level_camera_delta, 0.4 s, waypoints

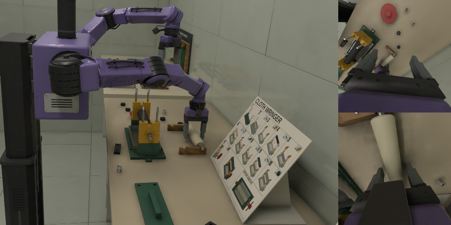R 155 577 1423, 0 100 0, 98 0 19, 64. L 24 304 1620, 0 100 0, 70 0 71, 89. Base. Camera 605, 3 32 95, 100 -8 0

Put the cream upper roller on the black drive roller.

R500500500500500500448 L500500500 B500500500
